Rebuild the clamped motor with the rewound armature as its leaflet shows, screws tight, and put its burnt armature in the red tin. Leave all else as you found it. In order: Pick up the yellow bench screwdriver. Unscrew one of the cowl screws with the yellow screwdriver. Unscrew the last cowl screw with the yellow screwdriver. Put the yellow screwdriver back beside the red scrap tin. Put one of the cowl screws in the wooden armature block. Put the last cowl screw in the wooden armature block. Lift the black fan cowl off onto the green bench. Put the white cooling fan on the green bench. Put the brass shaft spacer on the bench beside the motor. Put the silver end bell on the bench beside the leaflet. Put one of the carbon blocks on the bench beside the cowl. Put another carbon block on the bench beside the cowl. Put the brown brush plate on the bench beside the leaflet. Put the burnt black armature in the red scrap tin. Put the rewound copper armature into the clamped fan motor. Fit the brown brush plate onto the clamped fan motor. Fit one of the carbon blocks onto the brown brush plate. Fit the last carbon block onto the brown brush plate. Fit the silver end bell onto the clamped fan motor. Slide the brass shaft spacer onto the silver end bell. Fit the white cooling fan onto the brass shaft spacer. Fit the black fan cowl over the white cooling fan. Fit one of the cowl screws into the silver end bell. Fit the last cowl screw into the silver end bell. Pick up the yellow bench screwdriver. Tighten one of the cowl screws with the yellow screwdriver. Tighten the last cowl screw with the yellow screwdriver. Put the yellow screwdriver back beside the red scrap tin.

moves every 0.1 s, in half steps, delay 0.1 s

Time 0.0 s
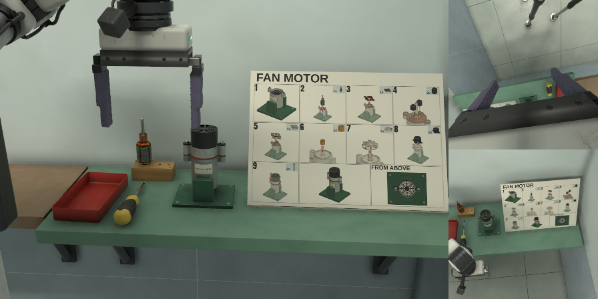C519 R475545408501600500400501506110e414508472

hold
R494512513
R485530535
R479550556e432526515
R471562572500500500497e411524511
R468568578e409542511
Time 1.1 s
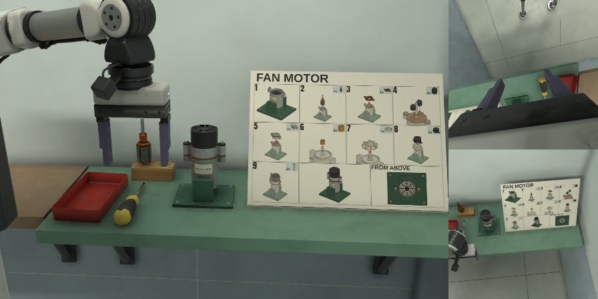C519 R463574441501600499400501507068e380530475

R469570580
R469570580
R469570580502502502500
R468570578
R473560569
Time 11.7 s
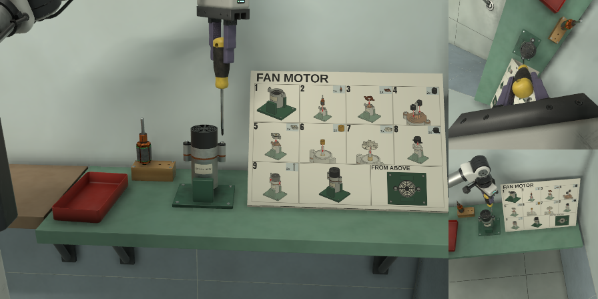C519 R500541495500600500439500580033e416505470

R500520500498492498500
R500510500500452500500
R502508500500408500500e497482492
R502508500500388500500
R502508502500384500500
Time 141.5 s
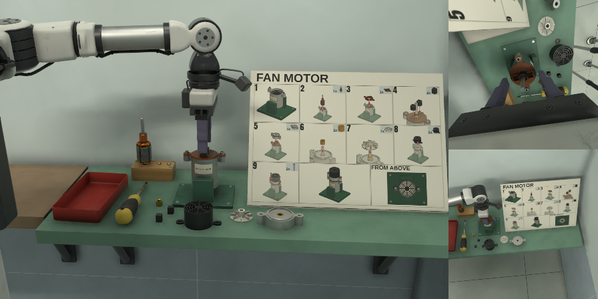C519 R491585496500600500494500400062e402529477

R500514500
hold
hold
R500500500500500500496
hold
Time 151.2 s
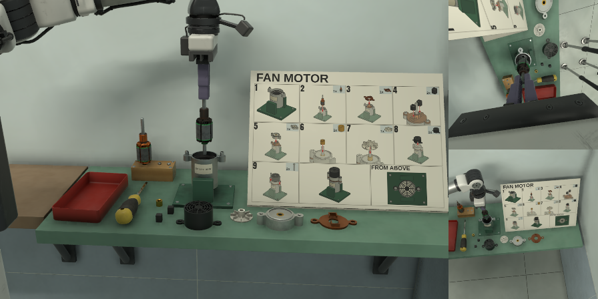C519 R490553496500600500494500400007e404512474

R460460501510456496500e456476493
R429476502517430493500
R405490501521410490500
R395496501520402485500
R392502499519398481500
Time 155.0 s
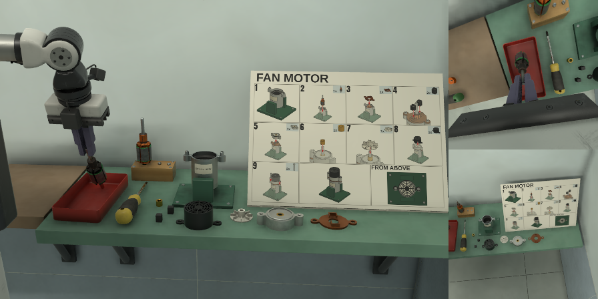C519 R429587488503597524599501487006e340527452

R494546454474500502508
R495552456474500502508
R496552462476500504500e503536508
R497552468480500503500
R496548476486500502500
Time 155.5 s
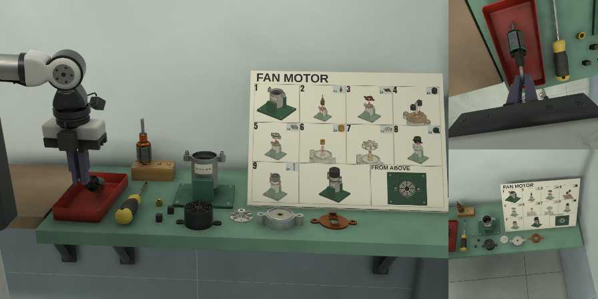C519 R428601478500600504599500487007e340535453

R497540482492500501500
R498532488
R499528492
R499518496
R500510500
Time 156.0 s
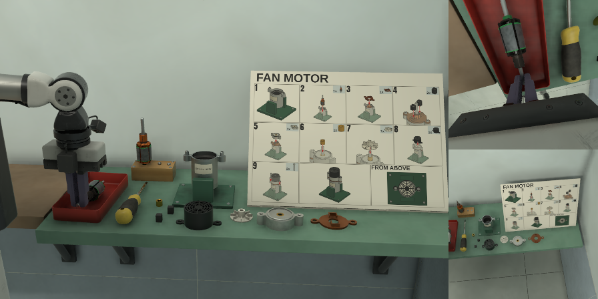C519 R427609475500600500599501487008e340539454

hold
hold
R500500500
hold
R500502500500500500518
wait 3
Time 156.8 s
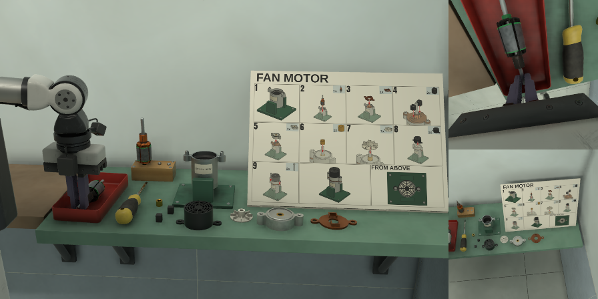C519 R427610475500600501599500487022e340540454

R500496500
R500474500
R500446502500506500500
R503422508500528500500
R509408517498550500500
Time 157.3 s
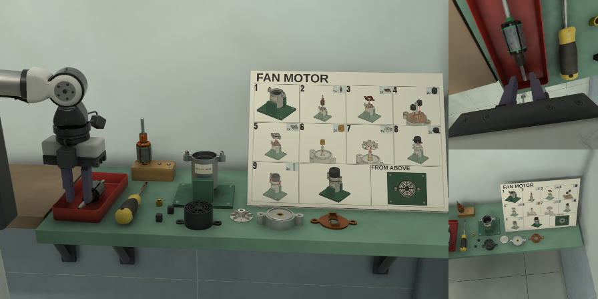C519 R427602475500600501598500483026e340534453

R518408534498560500500
R524414549500562498500
R533428564500562498500
R537440577500562500500e555486540
R542454584500562500500e564496544
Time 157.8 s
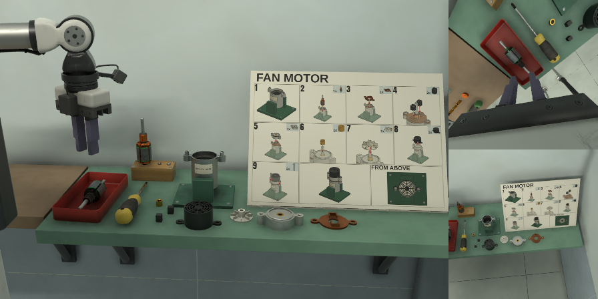C519 R434579487500600500574500433026e349526460

R545466588500562500500
R546474592502562500500
R546482594502562500500
R548488593502562500500
R545494590502560500500
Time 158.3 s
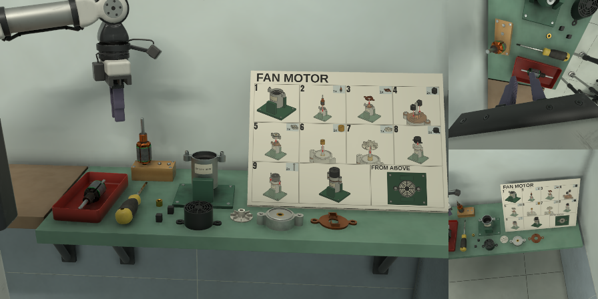C519 R445571509500600499531499405026e364525469

R537498575502548500500
R525500553502534500500
R513500528502518500500
hold
hold
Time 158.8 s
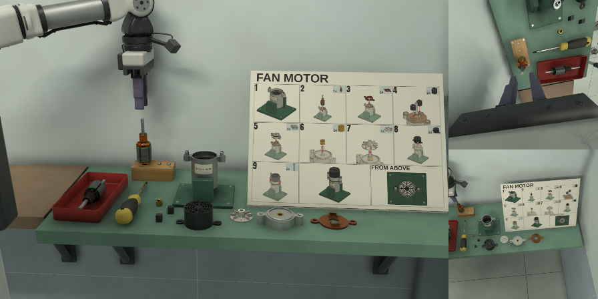C519 R453570525500600499493499400026e380525474

hold
hold
hold
hold
R500518500
R500538500
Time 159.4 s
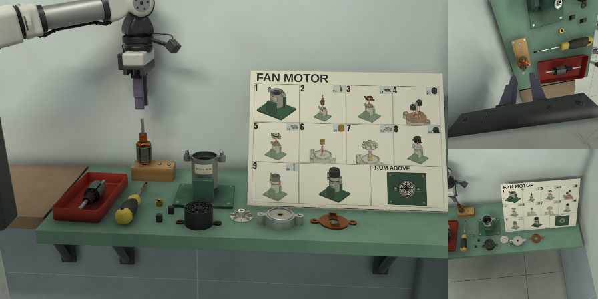C519 R453572525500600500493500400026e379526474

R500550500
R500550500
R500544500
R500534500
R500518500
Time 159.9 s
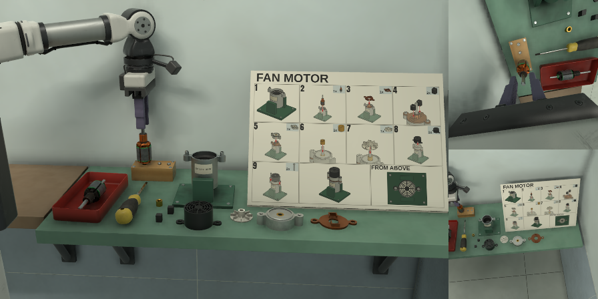C519 R453583525500600500493500400026e378532475

hold
hold
R500500500500502500496
hold
hold
hold
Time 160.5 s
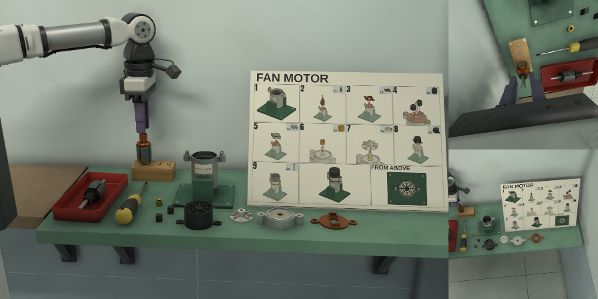C519 R453584525500600500492500400026e378532475

hold
R500500500500500500496
hold
R500500500500500500496
hold
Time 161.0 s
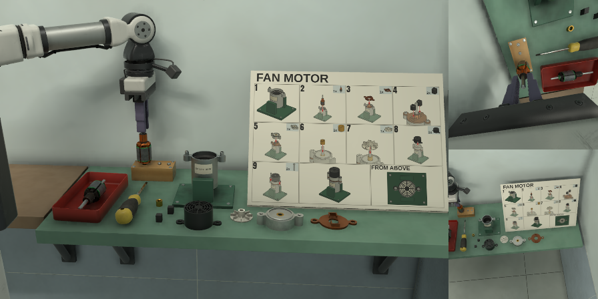C519 R453584525500600500492500400018e378532475

R500500500500500500496
hold
R500500500500500500497
hold
hold
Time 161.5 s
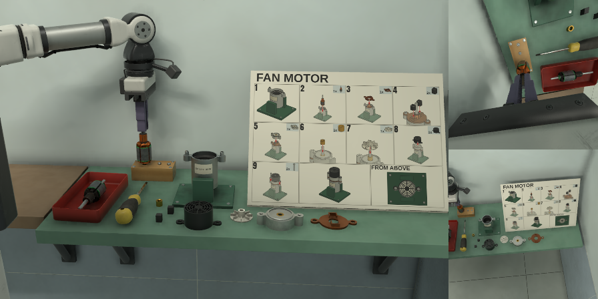C519 R453584525500600500492500400008e378532475

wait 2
R500472500
R502440500
R509410494
R520396485500498500500
R538402471
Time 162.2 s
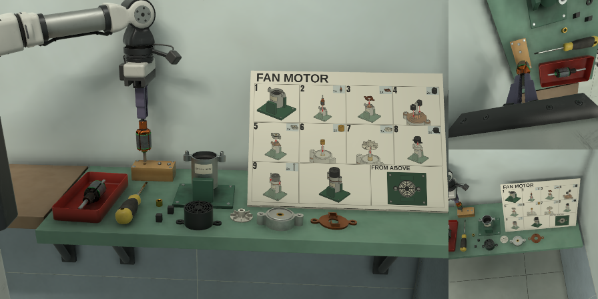C519 R454574525500600500492500400008e379527474

R558418456
R574440443
R583458436
R588476433
R588488433
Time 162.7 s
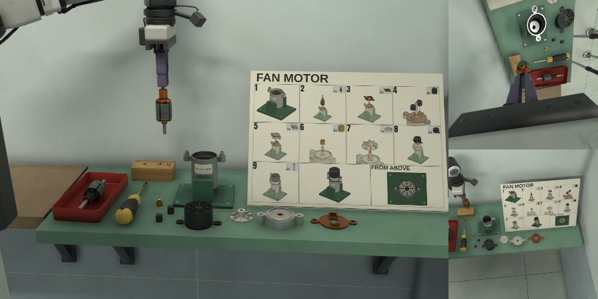C519 R472554510500600500493500400008e393515474

R585500435e560502504
R575508441
R548518462
R521520482
R505512495
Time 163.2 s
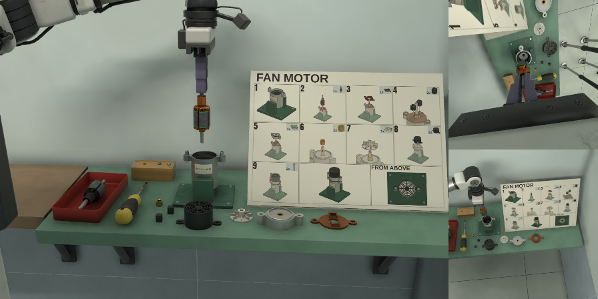C519 R490556496500600500493500400008e404516475

R500504500
hold
R498498500
hold
hold
hold
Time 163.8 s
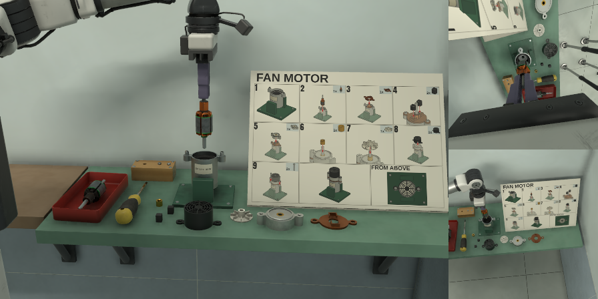C519 R490557496500600500493500400008e404517475

R500512500
R500526500
R500534500
R500536500
R498536500
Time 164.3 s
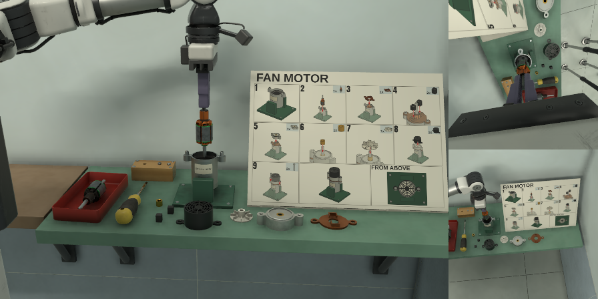C519 R491563496500600500493500400008e403519476

R498534500
R500534500
R500534498
R500536498
R500536500
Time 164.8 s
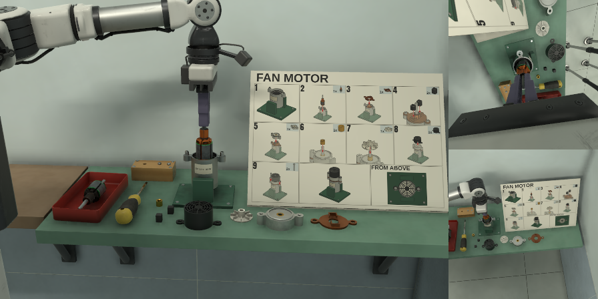C519 R491574496500600500493500400008e402525477

R500534500
R500532500
R500530498
R498524498
R500512498
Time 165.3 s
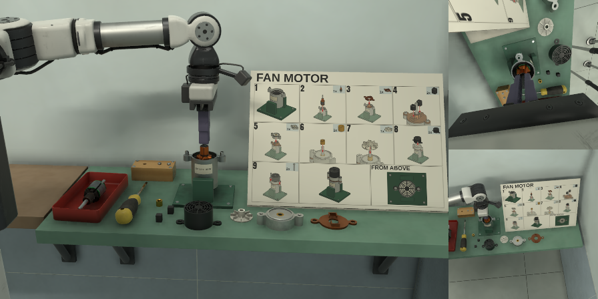C519 R491583496500600500493500400008e402529477

hold
R500504500
hold
R500506500500500502518
hold
hold
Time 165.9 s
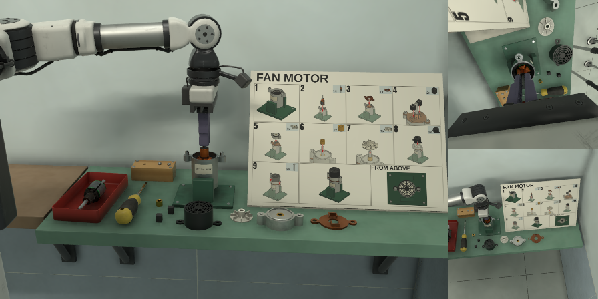C519 R491583496500600501493501400008e402529477

hold
hold
hold
hold
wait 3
R500494500
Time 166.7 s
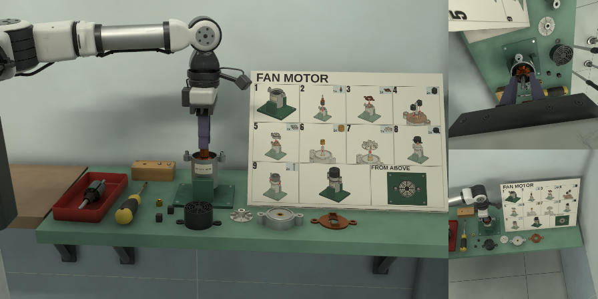C519 R490584496500600500493500400026e402529477

R500472500
R500446500
R500432500
R504434497500500500508
R527450490
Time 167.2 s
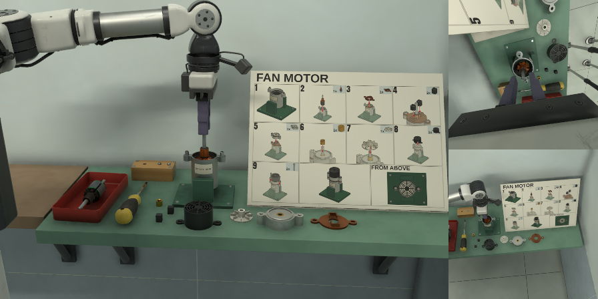C519 R491572496500600501493501400026e403523476

R551470479500500500519
R578484467
R592494458500500500524
R598502455
R598508457500500500507
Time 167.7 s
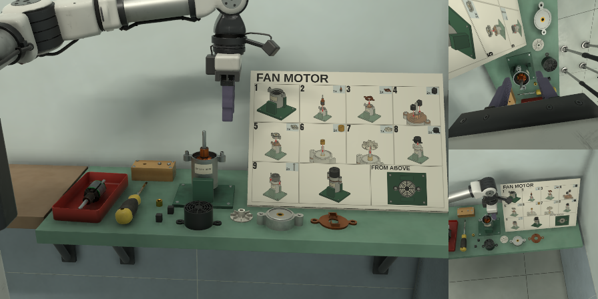C519 R508566488500600500493500400055e422520474

R598514457
R598520457
R594528458
R593538460
R587550463
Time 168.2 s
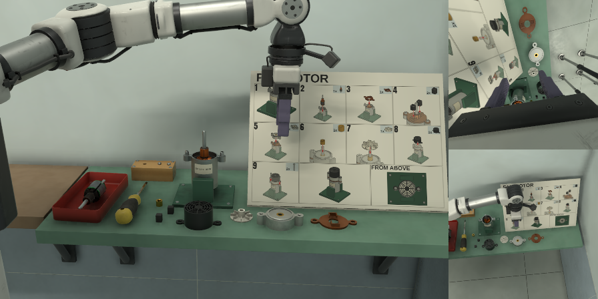C519 R534571476499600499493499400062e448524464

R579562465
R568576471
R557586476
R542596483
R529600489
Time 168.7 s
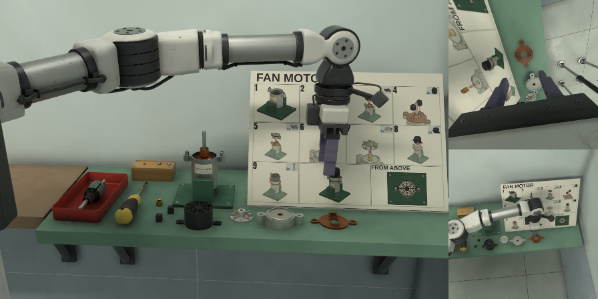C519 R553591468499600499493499400062e465535452

R515584495
R506562499
R502532500
R500510500
hold
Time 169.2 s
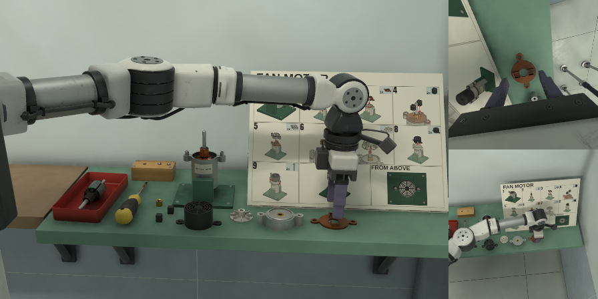C519 R556607467500600500493500400062e468542449

hold
hold
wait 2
R502514500
R502528498500502500500
R500530498
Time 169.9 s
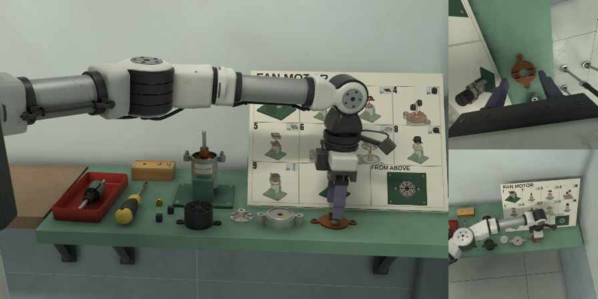C519 R556609467500600500493500400062e468543449

R500522500
R500512500
R500506500
hold
R500500500502500500496
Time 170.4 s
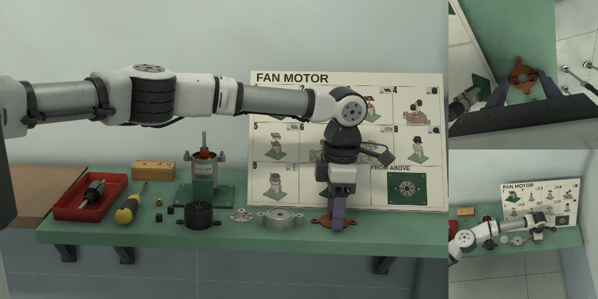C519 R556613467500600500492500400062e468545448

hold
R500500500500500500500
hold
R500500500500500500496
hold
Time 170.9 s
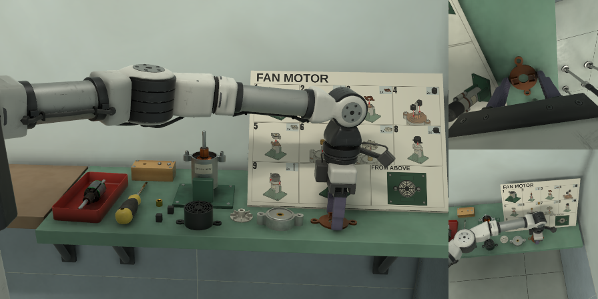C519 R556613467500600500493500400054e468545448

R500500500500500500496
hold
R500500500500500500496
hold
R500500500500500500496
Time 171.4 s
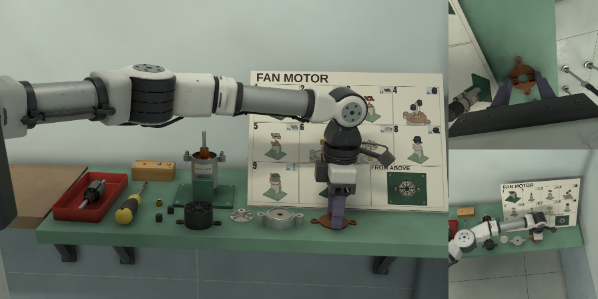C519 R556613466500600500493500400048e468545448

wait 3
R498472500
R496440503
R491414506
R483404507
R470400513
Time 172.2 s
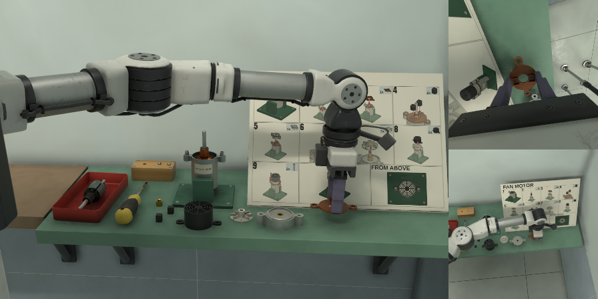C519 R555600467500600501492501400048e465536452

R457406519
R441416526
R432426529498498500500
R421440535e425474547
R413452539
